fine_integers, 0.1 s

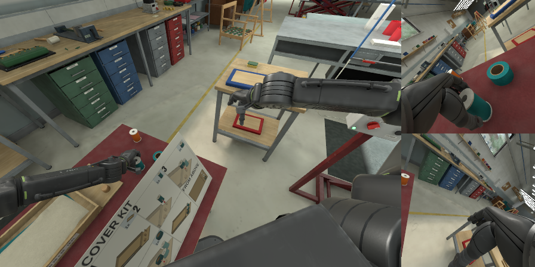R 472 -269 318, 14 0 -99, 99 0 14, 81, tips 13 -11 103, 18 86 105, 3 90 106, -10 90 102, -23 88 86. L 549 154 53, 13 -3 -99, -96 23 -13, 56, tips 12 -5 105, 18 -74 106, 3 -74 106, -11 -74 102, -23 -74 92. Base. Head -18 50. Camera 127 -25 680, 61 -20 -77, -31 -95 0
47246,-26907,31799,21447,21487,1498,8060,1293,-1079,10317,1786,8571,10533,304,8972,10569,-1041,9026,10187,-2333,8800,8564,54927,15394,5265,-18912,24008,-1657,5555,1218,-546,10490,1812,-7360,10587,325,-7360,10554,-1052,-7380,10245,-2274,-7400,9173,0,0,0,-3129,8724

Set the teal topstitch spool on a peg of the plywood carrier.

47250,-26904,31806,21446,21484,1505,8060,1318,-1037,10316,1799,8881,10415,310,8992,10566,-1035,8991,10182,-2321,8803,8573,54978,15402,5261,-18921,23995,-1663,5141,1218,-896,10490,1810,-7069,10587,325,-6760,10554,-1053,-6880,10245,-2274,-6900,9173,-1,7,0,-3113,8734
